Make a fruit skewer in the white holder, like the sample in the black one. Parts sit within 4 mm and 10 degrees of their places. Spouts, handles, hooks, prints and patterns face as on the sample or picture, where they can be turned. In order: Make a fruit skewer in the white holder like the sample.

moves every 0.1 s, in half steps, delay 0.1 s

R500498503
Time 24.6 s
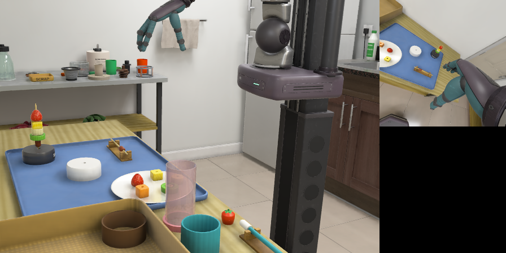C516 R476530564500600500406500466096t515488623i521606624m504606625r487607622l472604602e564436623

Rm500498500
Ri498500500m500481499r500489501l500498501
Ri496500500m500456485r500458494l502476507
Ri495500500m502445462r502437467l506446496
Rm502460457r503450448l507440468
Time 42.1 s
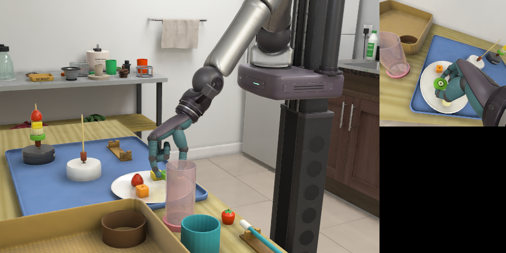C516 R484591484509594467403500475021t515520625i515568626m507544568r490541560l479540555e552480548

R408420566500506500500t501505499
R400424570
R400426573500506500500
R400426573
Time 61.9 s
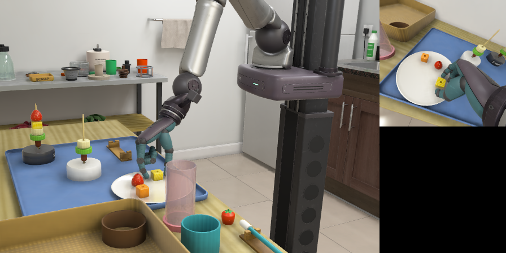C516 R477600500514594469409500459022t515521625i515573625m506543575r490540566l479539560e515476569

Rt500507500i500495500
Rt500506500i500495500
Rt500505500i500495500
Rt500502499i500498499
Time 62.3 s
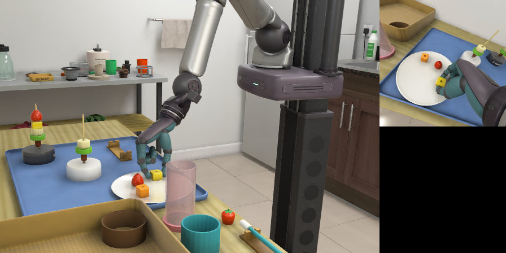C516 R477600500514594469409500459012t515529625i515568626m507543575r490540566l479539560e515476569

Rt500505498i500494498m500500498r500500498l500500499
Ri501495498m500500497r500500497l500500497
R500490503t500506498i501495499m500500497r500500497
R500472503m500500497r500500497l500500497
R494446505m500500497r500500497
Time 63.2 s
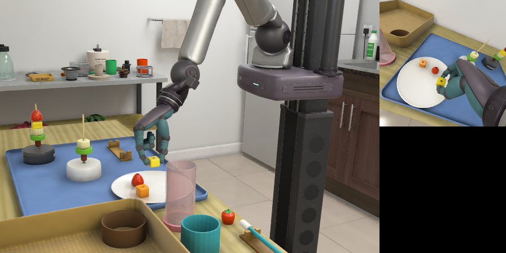C516 R475590501514594469409500459009t515531624i515566625m507544569r490540561l479540555e519469572

R396410542500496500500
R390410543500494500500
R391412545
R393414542500494500500
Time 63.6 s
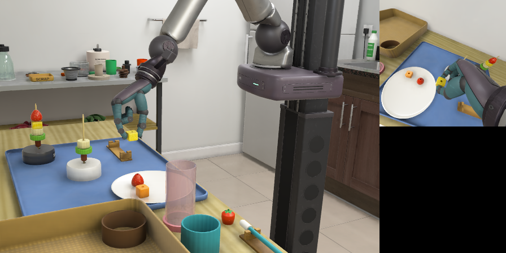C516 R460575506515594469410500457009t515530624i515566625m507544567r490541560l479540555e516463583

R399420541
R414430535499496502500
R433444530
R457462520
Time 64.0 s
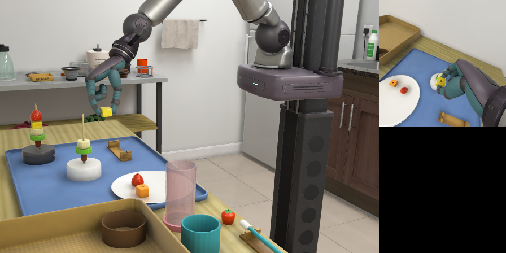C516 R443563512516594470411500455009t515530624i515566625m507544567r490541560l479540555e511462591

R476478512
hold
hold
hold
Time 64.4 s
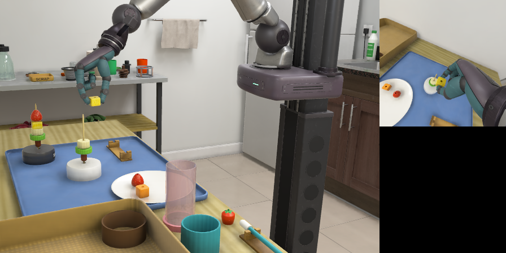C516 R438558515515594470411500454009t515530624i515566625m507544567r490541560l479540555e510462594

hold
R496500489
R488502476500502500500
R480506460500504500500
R476508455
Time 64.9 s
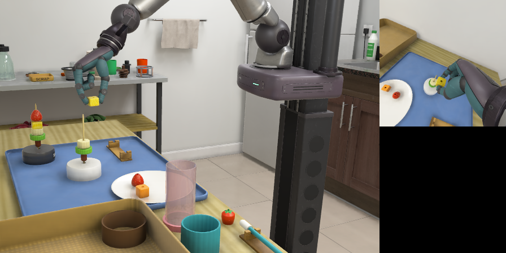C516 R437558513515594470411500454009t515530624i515566625m507544567r490541560l479540555e509463592

R480512463500504500500
R487518478
R496520489
R497520498
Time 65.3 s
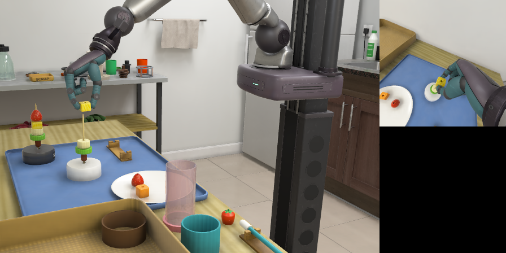C516 R433561507515594470410500456009t515530624i515566625m507544567r490541560l479540555e508468586

R500518500
R502518501
R500514503
hold
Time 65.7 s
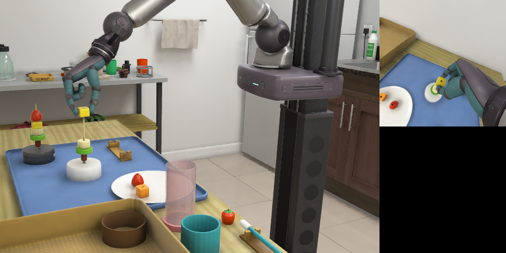C516 R433564506515594469410500456009t515530624i515566625m507544567r490541560l479540555e507470585

hold
hold
hold
R503518502i501494499r500501499
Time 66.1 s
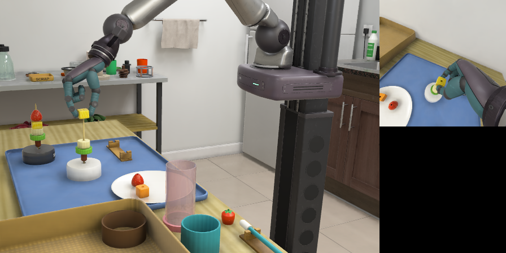C516 R433565506515594469410500456009t515531624i515566625m507544567r490541560l479540555e507470585

R503538502i501493498m500500499l500500499
R505562504t500505499r500501498
R505576504
R502574504m500501499l500501499
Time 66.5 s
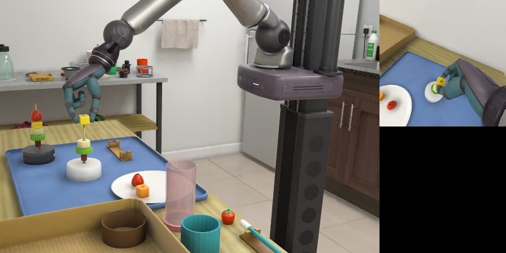C516 R433570506515594469410500456009t515530624i515565625m507544566r490542559l478540554e505472585

R502562504i501495499
R502542504
hold
hold
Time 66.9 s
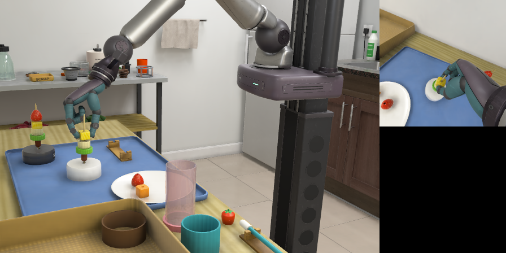C516 R433578506515594469410500457010t515530624i516565625m507545566r490542558l478541553e501477584

hold
R505504504500500500500
hold
hold
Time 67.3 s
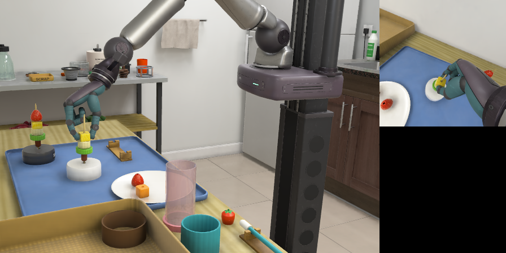C516 R433579506514594469410500457010t515530624i516565625m507545566r490542558l478541553e501478584

R503500502t500505499i500496499
R503498502t500502500i500499500
Rt500499500i500501500
Rt500497500i500503500
Rt500495500i500505500
Rt500490500i500509500m500499504r500500502l501499502
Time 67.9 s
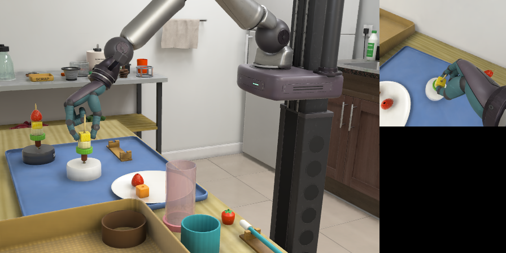C516 R433579506515594469410500457013t515528624i515568625m507545566r490542558l478541553e501478584

Rt500492500i500506500m500499505l500499504
Rm499500506r500497504l500500503
R500494503m499500505r500498504l500500503
R499478504r500498503
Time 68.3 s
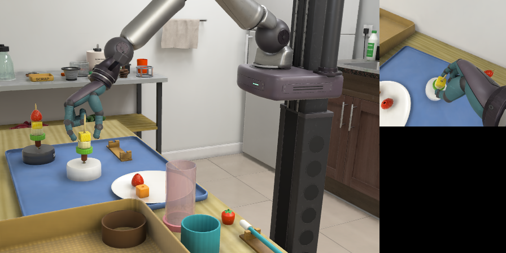C516 R433579506515594469410500457025t515519624i515575625m506544571r490540562l478540556e501477584

R501456506500502500500r500500502
R505422504500504500500r500500502l500499501
R516402499500506500500
R549428482500510500500r500501502l501499502
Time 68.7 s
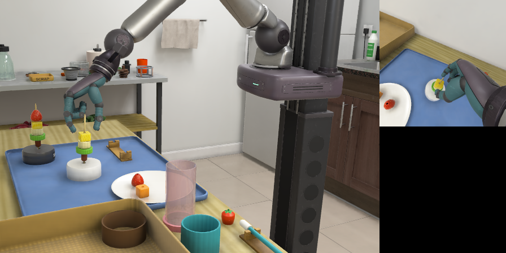C516 R433572506514594469409500458025t515519624i515575625m506544574r490539565l478540558e504474584

R583472463500514500500
R611518446500516500500
R620544440500516500500
R619564442500516500500
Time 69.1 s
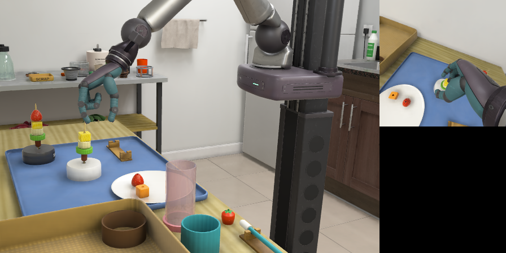C516 R445568500512594468407500464025t515519624i515575625m506544574r491540566l479539560e516467578

R611580446500516500500
R595594454500514500500
R578598463499512502500
R554588475
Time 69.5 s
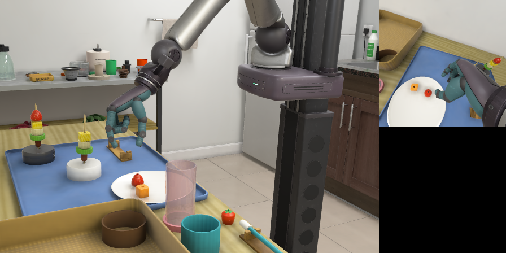C516 R462580491510594467404500472025t515519624i515575625m506544574r491540566l479539560e530471562

R536570485
R519542494500502500500
R510520497
hold
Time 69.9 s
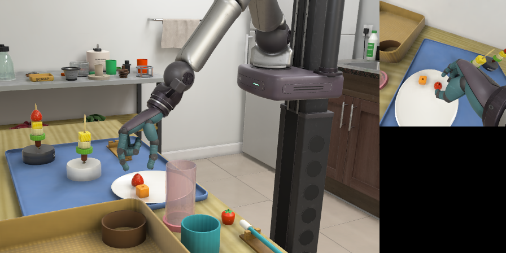C516 R468591488509594467403500474025t515519624i515575625m506544574r491540566l479539560e535478554

R502500501
hold
hold
R499510502
R496522502
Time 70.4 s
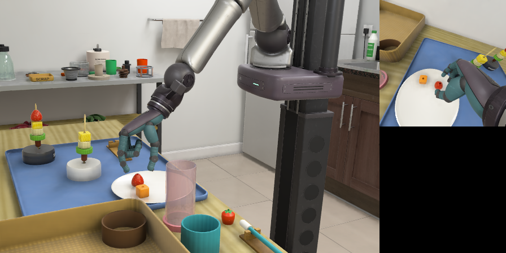C516 R468592488509594467403500475025t515519624i515575625m506544574r491540566l479539560e536479553

R496530502
R499532502
R500530503
R503526502
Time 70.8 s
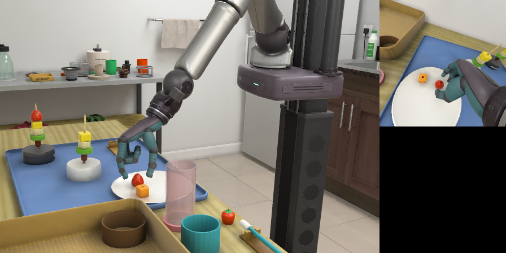C516 R467597488509594467403500474025t515519624i515575625m506544574r491540566l479539560e534482552

hold
R502508501
hold
hold
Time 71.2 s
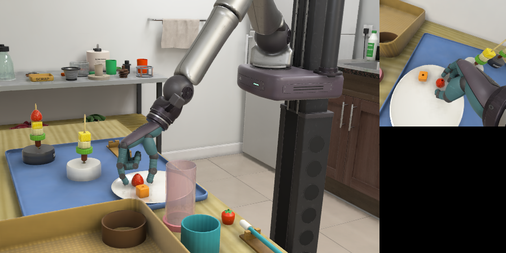C516 R467600488509594467403500474025t515519624i515575625m506544574r491540566l479539560e533484552

hold
Rt500504500i500496500
hold
Rt500504500
Rt500504500i500496500
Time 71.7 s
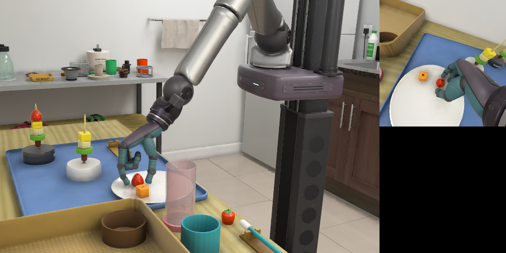C516 R467600488509594467403500475020t515522624i516572625m506544574r491540566l479539560e533485552

hold
Rt500503500i500496500
Rt500503500i500496500
Rt499503500i499496500
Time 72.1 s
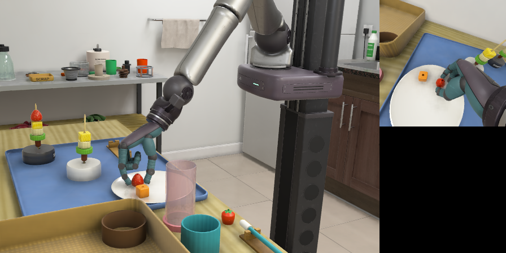C516 R467600488509594467403500475015t515526624i516568625m506544574r491540566l479539560e533485552

Rt499504500i499496500
Rt500501500i500498500r500500499
Rt501505499i501495499m500500498r500500497l500500498
Rm500500497l500500497
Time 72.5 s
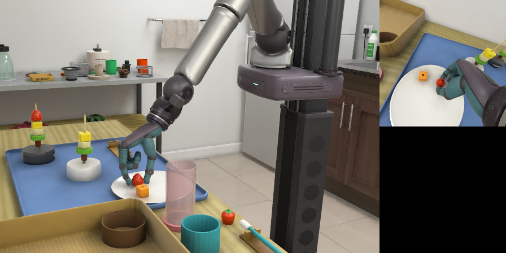C516 R467600488509594467403500475013t515527625i515567626m506544574r491540566l479539560e533484552

R500496503t501507498i501493498m500500497r500500497
R500482503t500506499m500500497r500500497l500500497
R499464504500502500500m500500497
R494436508500504500500i500495499m500500497r499500497l500501498
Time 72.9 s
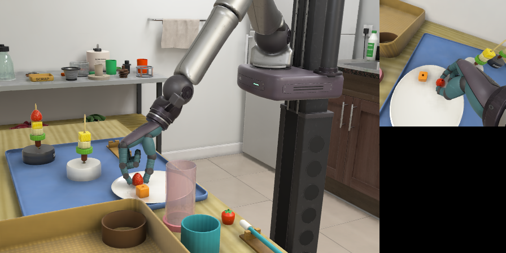C516 R467599488509594467403500475011t515528624i516565625m506544570r491540562l479539556e533484552

R487414518500508500500
R468404533500512500500
R451402548500516500500m500500499r500501499l500501499
R437404560500518500500
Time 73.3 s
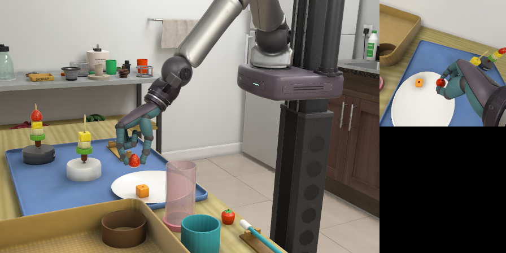C516 R464586491507594467402500479010t515529624i515565625m506544567r490540560l478540555e537477554

R430406567500520500500
R427408568500520500500
R427410568500520500500
R432416564500520500500
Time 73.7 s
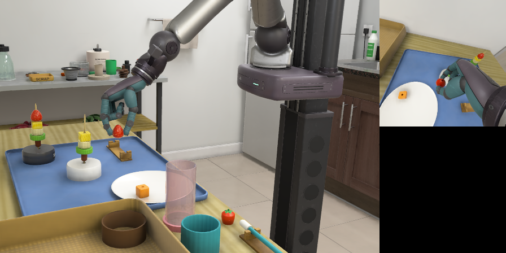C516 R453572500504594466401500489010t515529624i515565625m506544567r490541559l478541554e538470559

R438422559500518500500
R451436548500514500500
R465454536500510500500
R480472523
